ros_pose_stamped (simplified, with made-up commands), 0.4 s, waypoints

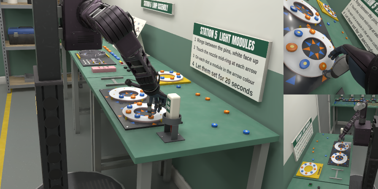R 272 -292 826, 0 0 -100, 78 63 0, 42, tips 12 12 104, 20 66 105, 6 67 105, -8 34 54, -18 33 47. Base. Camera -170 -1339 1303, 33 88 -34, 94 -34 4
pose: {position: {x: 0.2724, y: -0.2920, z: 0.8255}, orientation: {x: 0.433, y: 0.901, z: 0.002, w: 0.000}}
gripper: {position: 0.0423}
thumb: {thumb_x: 0.0124, thumb_y: 0.0117, thumb_z: 0.1042}
index: {index_x: 0.0201, index_y: 0.0664, index_z: 0.1053}
middle: {middle_x: 0.0056, middle_y: 0.0668, middle_z: 0.1051}
ring: {ring_x: -0.0083, ring_y: 0.0338, ring_z: 0.0540}
little: {little_x: -0.0184, little_y: 0.0332, little_z: 0.0473}
base: {forward: 0.0000, left: 0.0000, turn_left: 0.000}

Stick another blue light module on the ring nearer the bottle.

pose: {position: {x: 0.4288, y: -0.2895, z: 0.8354}, orientation: {x: 0.597, y: 0.802, z: 0.003, w: -0.001}}
gripper: {position: 0.0433}
thumb: {thumb_x: 0.0125, thumb_y: 0.0118, thumb_z: 0.1043}
middle: {middle_x: 0.0056, middle_y: 0.0669, middle_z: 0.1051}
ring: {ring_x: -0.0084, ring_y: 0.0337, ring_z: 0.0552}
little: {little_x: -0.0181, little_y: 0.0331, little_z: 0.0495}
base: {forward: -0.0001, left: 0.0000, turn_left: 0.000}
